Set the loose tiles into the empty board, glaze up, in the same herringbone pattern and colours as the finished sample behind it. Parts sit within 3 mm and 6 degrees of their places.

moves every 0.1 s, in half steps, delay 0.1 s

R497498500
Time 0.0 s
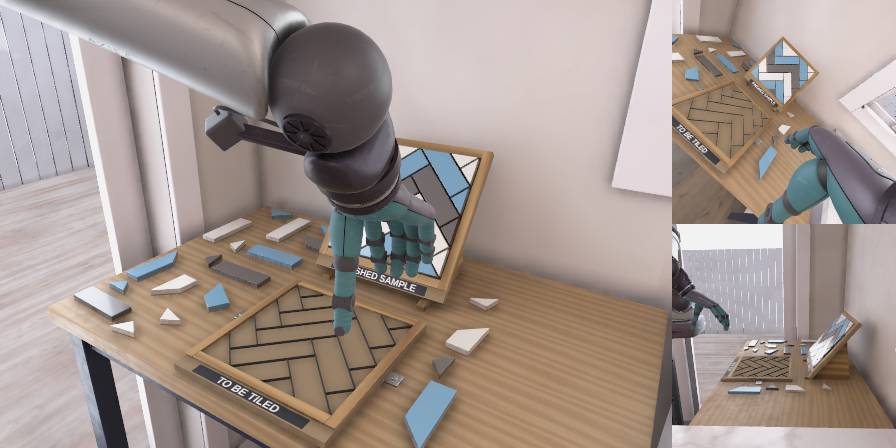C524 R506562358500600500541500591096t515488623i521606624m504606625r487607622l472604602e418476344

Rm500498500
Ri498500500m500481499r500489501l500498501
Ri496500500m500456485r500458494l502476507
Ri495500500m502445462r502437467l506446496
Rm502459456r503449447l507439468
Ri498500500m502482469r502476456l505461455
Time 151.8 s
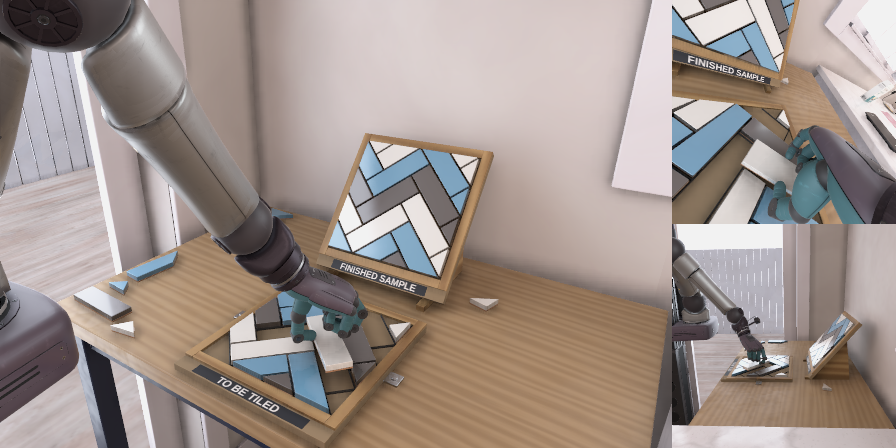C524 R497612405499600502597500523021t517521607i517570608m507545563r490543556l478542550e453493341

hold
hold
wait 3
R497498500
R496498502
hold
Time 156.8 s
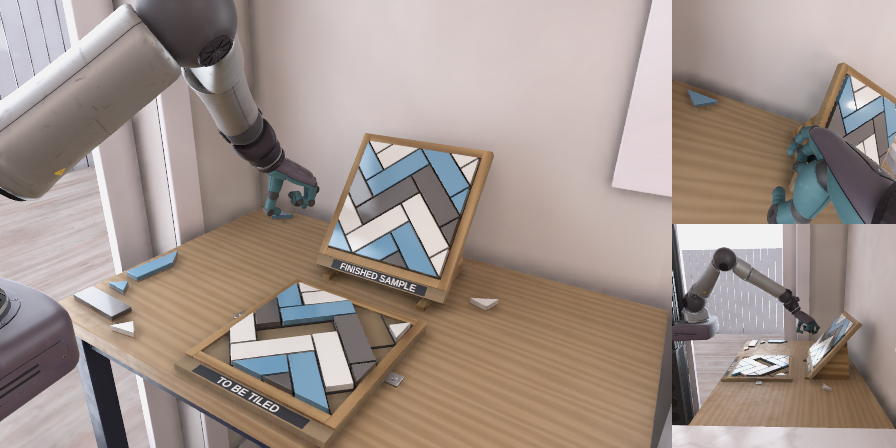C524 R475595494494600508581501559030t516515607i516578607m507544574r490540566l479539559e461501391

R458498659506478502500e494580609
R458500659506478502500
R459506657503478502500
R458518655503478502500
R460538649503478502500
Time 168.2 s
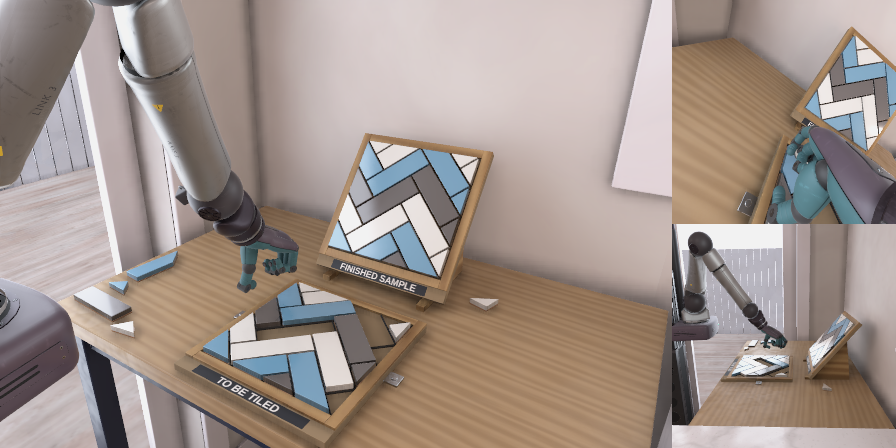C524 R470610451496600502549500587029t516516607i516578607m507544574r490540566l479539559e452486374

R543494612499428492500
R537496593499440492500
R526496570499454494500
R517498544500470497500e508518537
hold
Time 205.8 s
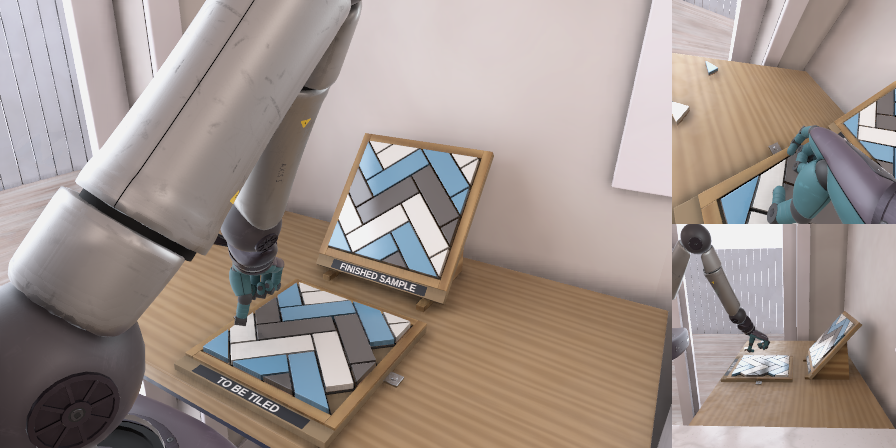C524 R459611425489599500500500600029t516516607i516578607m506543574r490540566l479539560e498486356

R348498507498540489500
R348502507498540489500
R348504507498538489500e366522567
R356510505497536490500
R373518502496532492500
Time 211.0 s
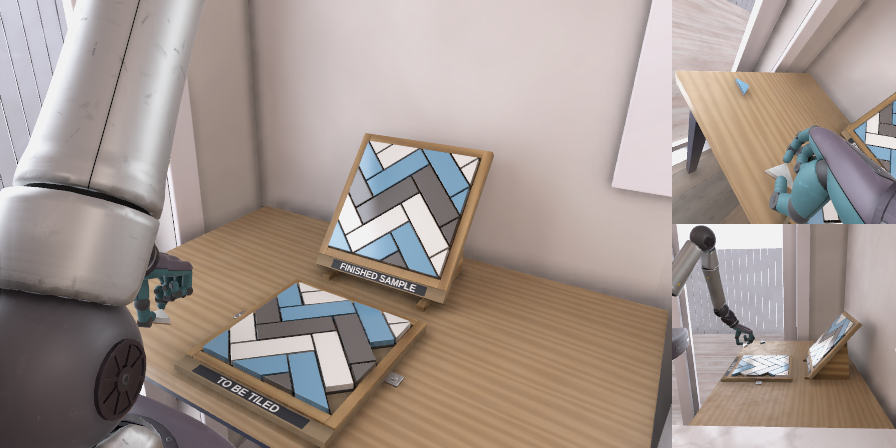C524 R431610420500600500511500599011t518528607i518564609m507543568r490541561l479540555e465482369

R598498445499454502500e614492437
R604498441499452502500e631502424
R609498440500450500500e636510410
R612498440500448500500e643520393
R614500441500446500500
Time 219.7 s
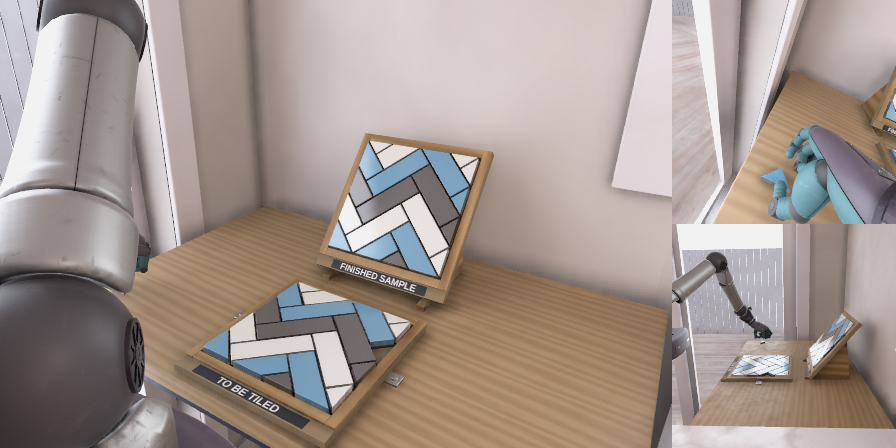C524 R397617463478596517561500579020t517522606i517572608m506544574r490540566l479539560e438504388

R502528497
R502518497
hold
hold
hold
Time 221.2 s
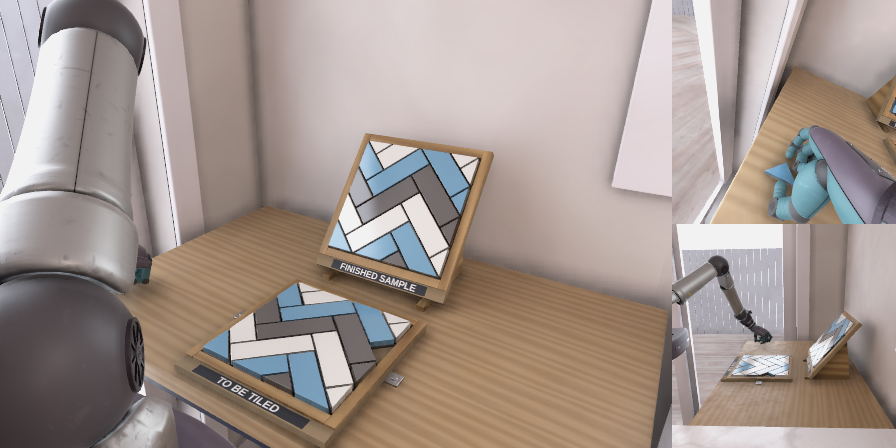C524 R397622463478596517561500579020t517522606i517572608m506544574r490540566l479539560e437507390

Ri501495500
Ri500495500
Rt500501500i500495500
Rt500501500i500495500
Ri500499500
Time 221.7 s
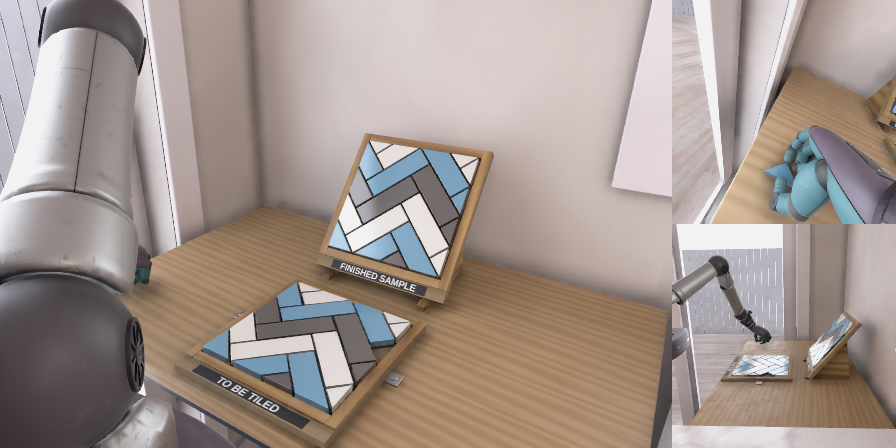C524 R397622463478596517561500579011t517527607i518564608m506544574r490540566l479539560e437507390

Rt500501499i501498499m500500499r500500499l500500499
Rt500502498i501497498m500500497r500500497l500500497
R500494497t500503498i501495498
R501488498t500503499m500500497r500500497l501500497
R502478497m500500497r500500497l501501498
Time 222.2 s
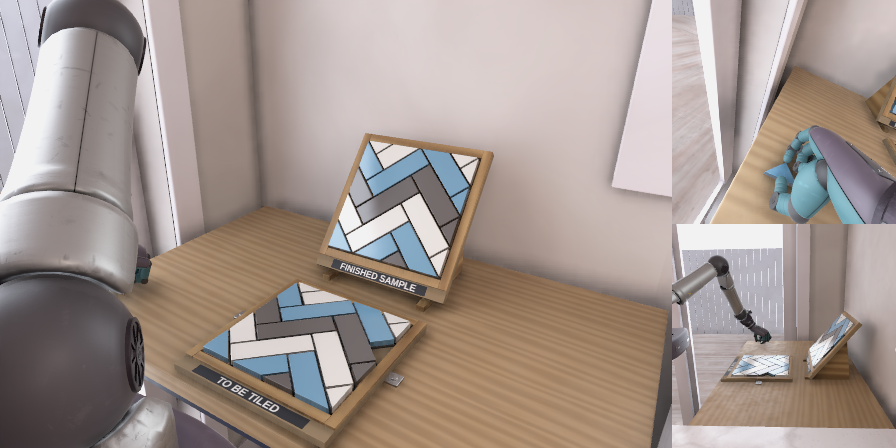C524 R397621463478596517561500579011t518528607i518564608m507544572r490540564l479539557e437507390

R505470496m500500497l500501498
R513462492500496500500i500496499m500500497r500501498
R524458487500490500500
R540460482500484500500r500501499
R555464475500478500500i501496498
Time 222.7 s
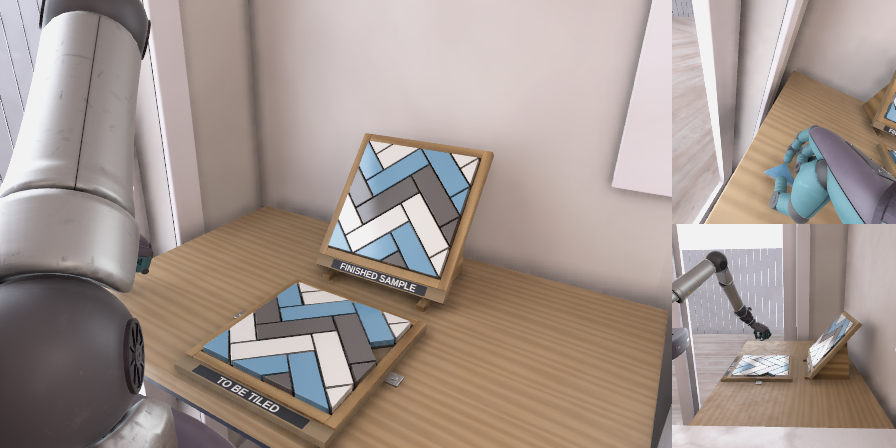C524 R400614461477596516558500582010t517528607i517564609m507544567r490541560l478540555e441501387

R572470468500472500500
R584478462500468500500
R592484458500464500500
R596490455500462500500
R600494453500460500500
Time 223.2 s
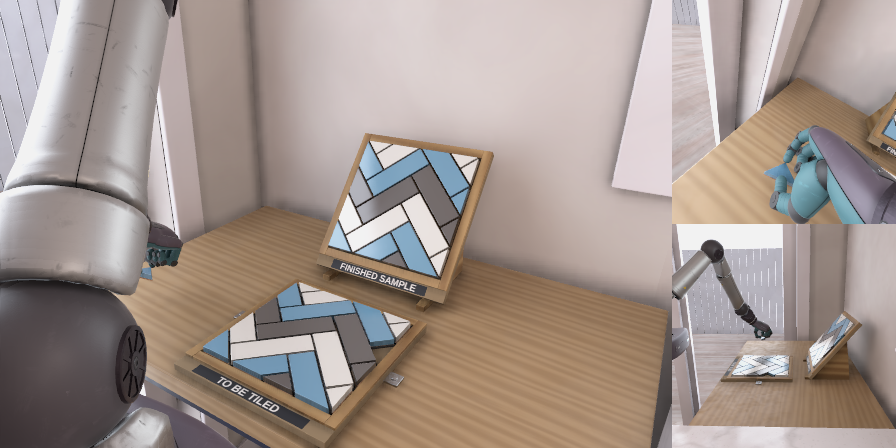C524 R416610455475596511538499592010t517528607i518564609m507544567r490541560l478540555e454491380

R605498450500458500500
R616500445499454502500
R629500440497448500500
R640498435500444500500
R649498432500440500500
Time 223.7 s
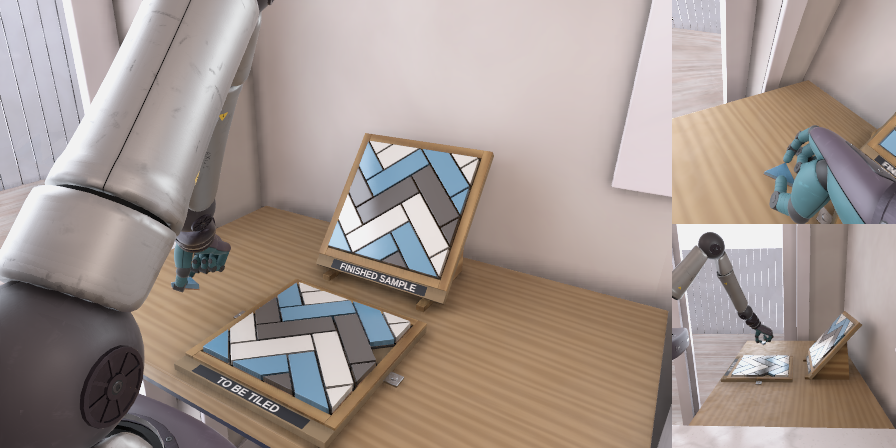C524 R439610444473596501506500600010t517528607i518564609m507544567r490541560l478540555e483490371

R652496432500440500500
R655496431500438500500
R655496431502438501500e636552393
R657498433502438501500i500495498e611552400
R655498431502438501500r500501499l500500499
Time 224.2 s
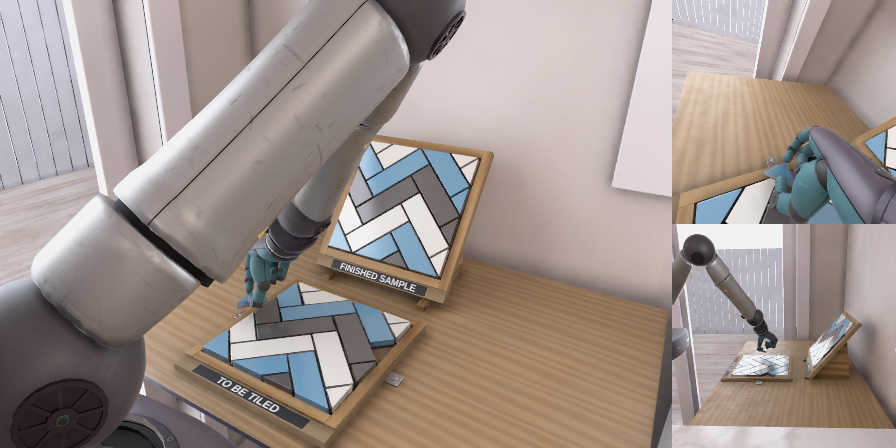C524 R470610430475596490464500593010t517528607i518564609m507544567r490541560l478540555e515499351

R652498432500438500500i501495498m500500499
R652500432500440500500
R649502432499440502500
R641506434497444500500
R626508440497448500500
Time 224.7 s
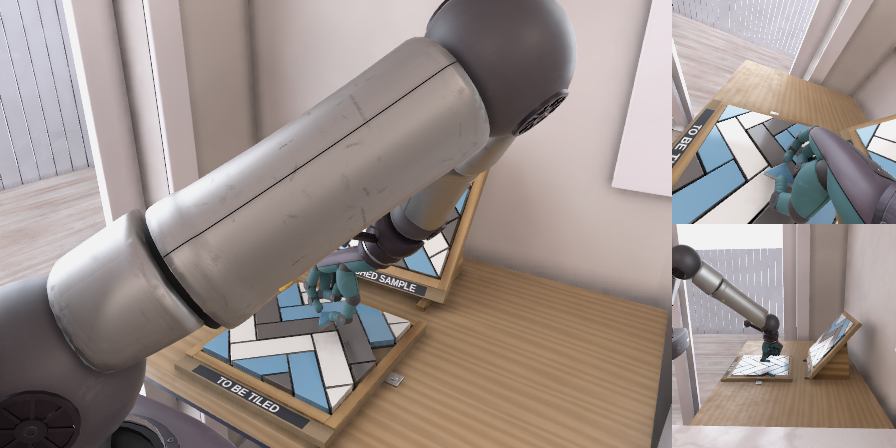C524 R500610416481596481429499571010t518528607i518564609m507544566r490542559l478540554e527509339

R597512454498460499500
R565516468498472499500
R534512483498484499500
Rt500502499i500496498
R504502498m500500501
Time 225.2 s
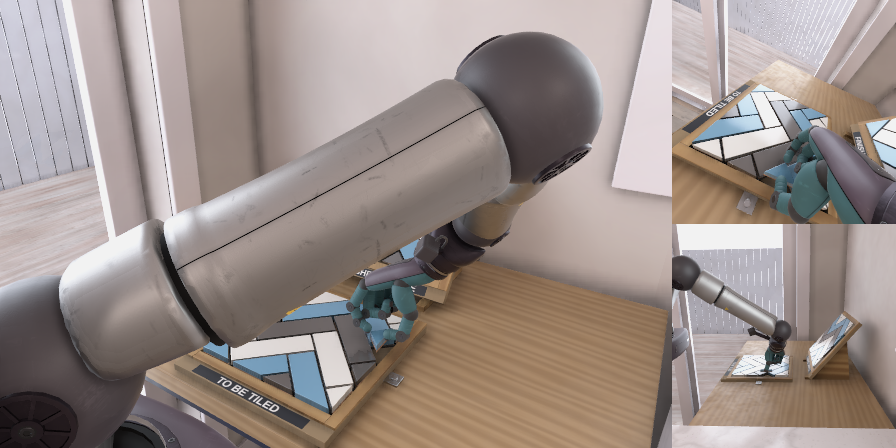C524 R514613410485596477417500556010t518528607i518564609m507544566r490542559l478540554e530514338

Rr500500501l501500501
hold
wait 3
R496500499
hold
hold
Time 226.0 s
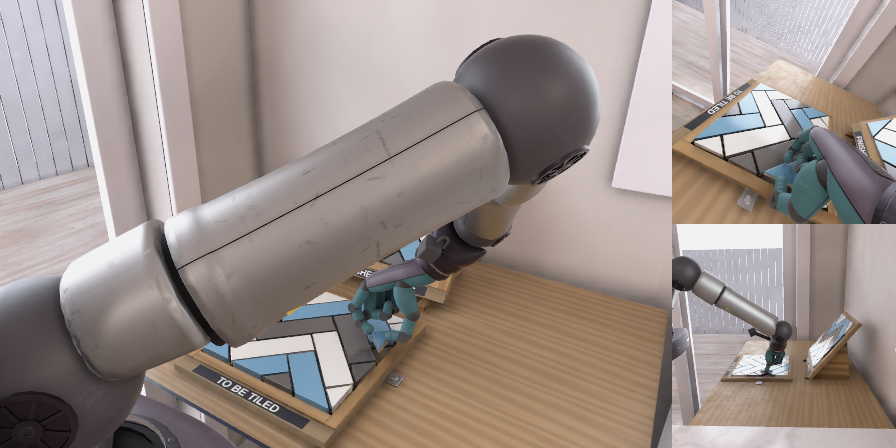C524 R514613410485596477417500555010t517528607i518564608m507544567r490542560l479540555e530515338

hold
hold
R498508499
R498518499
R498522499
R500520500
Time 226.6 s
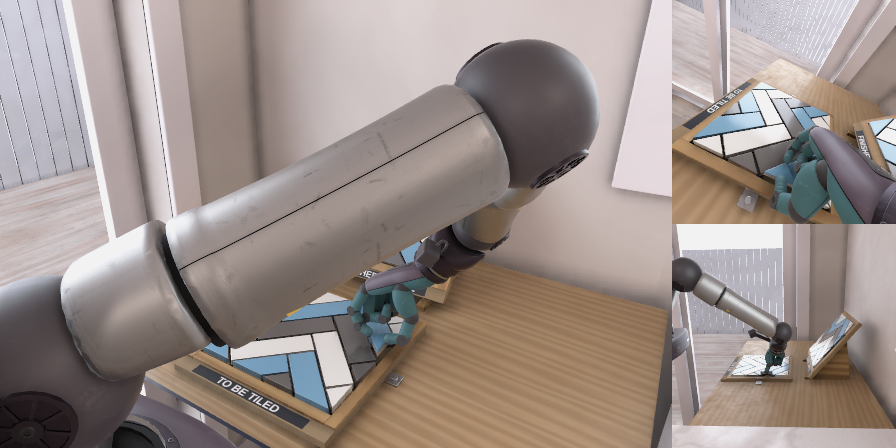C524 R514615410485596477417500555010t517528607i518564608m507544567r490542560l479540555e530516339

R500514500
hold
hold
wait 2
Rt500501499i500498499
Rt499500500i500499500
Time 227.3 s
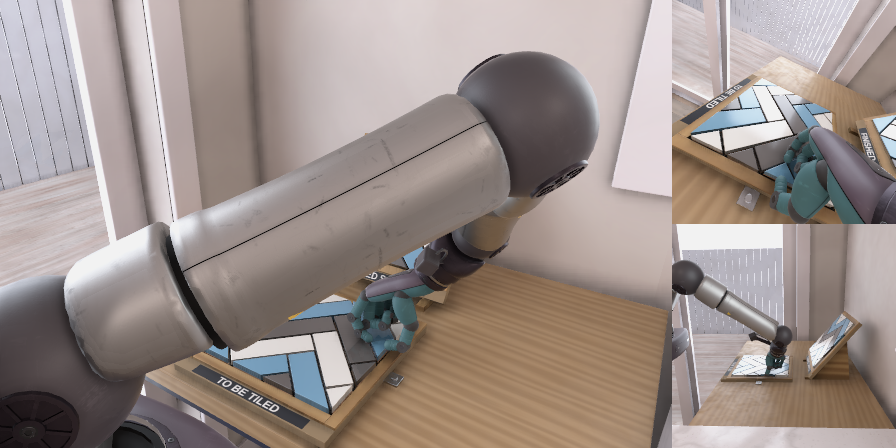C524 R514617410485596477417500555010t517528607i518564608m507544567r490542560l479540555e531517340

Rt500498500i500502500
Rt500495501i500505500
Rt499490501i498512500m500500502r500499501l500500501
Rt498490500i498513499m500500504r500500502l500499502
Ri499509499m500500505r500500502l500499503
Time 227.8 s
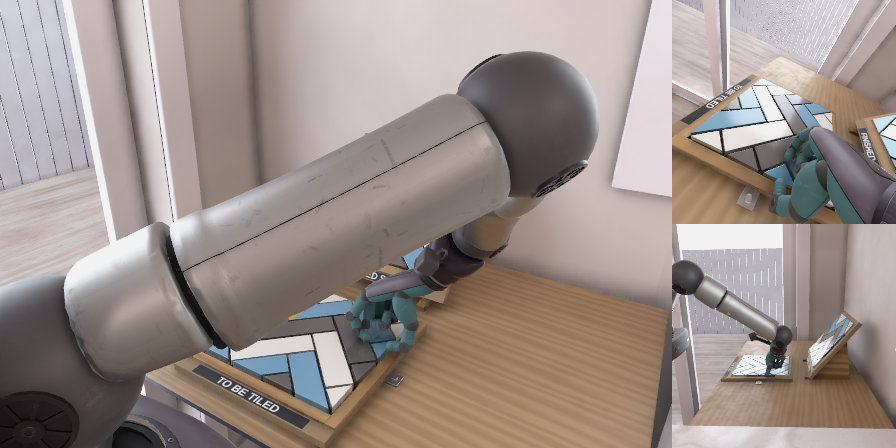C524 R514617410485596477417500555018t517523608i517569609m507544568r490542561l479540555e531517340

Rm500500504r500500502
Rm500500503r500500502l500500502
Rt501500500r500500502l500500502
hold
Rr500499501
R497492498r500499501
R493482495501498498500
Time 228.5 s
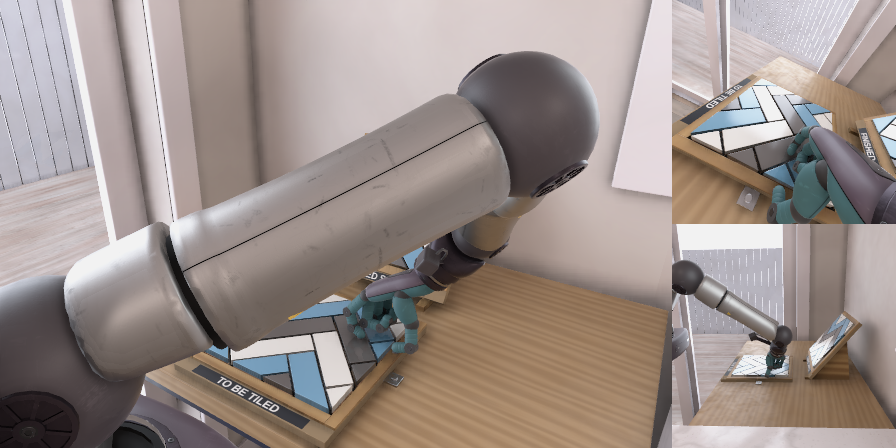C524 R514617410485596477417500555029t516516607i516578608m507544574r490541565l478539559e531517340

R485466487504492498500r500499501
R471450472509484494500
R453436452516474492500
R433426432523464489500
R421424419528456488500
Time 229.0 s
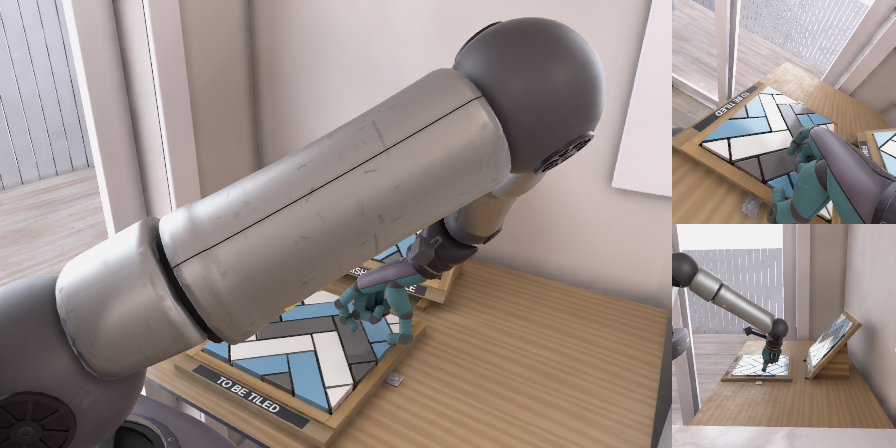C524 R511610407489597480413501549029t516516607i516578608m507544574r490540566l478539559e529511335

R417430416530454489500
R428442426526460491500
R445458443521470495500
R465474463514480498500
R481486479
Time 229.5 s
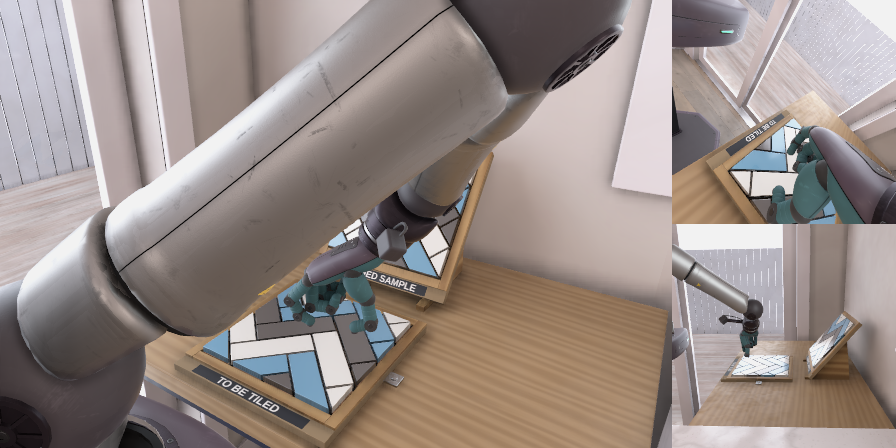C524 R496597392500600498402501522029t516516607i516578608m507544574r490540566l478539559e521495318

hold
hold
hold
hold
R498500499
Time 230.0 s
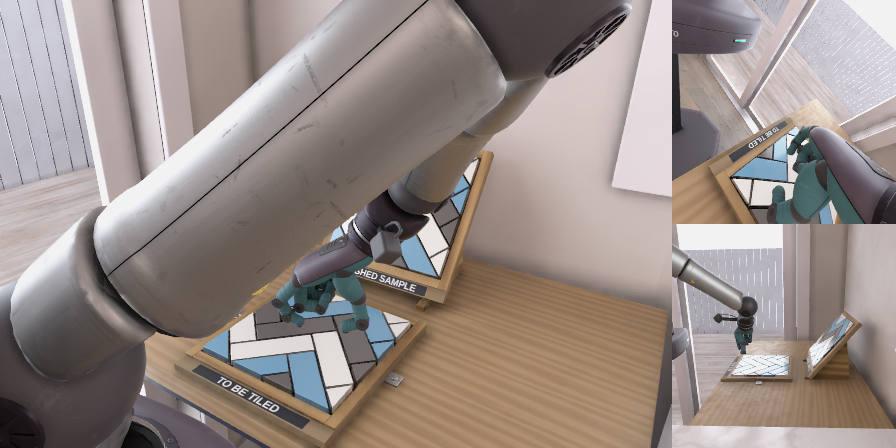C524 R494596390500600500402500519029t516516607i516578608m507544574r490540566l478539559e520494316

hold
hold
hold
hold
hold
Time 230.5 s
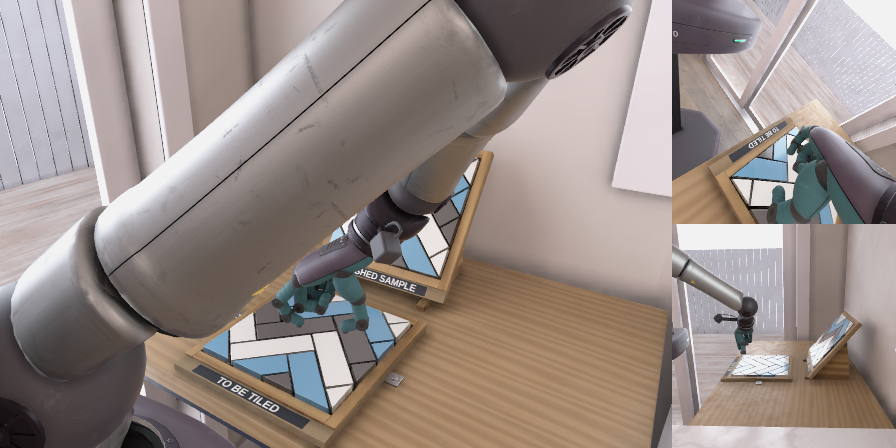C524 R494596391500600500402500519029t516516607i516578608m507544574r490540566l478539559e520494317

done
